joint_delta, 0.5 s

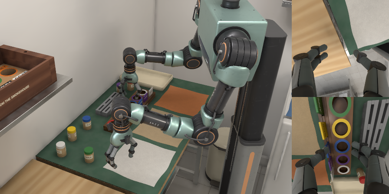R joints 0 21 96 21 -96 30, 419 -355 103, -1 0 -100, 89 -46 0, 57, tips 0 -38 145, 12 37 147, -12 36 146. L joints 8 -3 105 -3 -113 37, 449 224 179, 0 0 -100, -80 -61 0, 66, tips 0 42 146, 12 -41 146, -12 -41 146. Torso joints 901. Base. Camera 410 1232 1106, -4 -84 -54, -100 4 2

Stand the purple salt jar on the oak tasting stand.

R569610368608554435501t500500500i500501500m500501500 L500500501500500500501t500501500i500500500m500500500
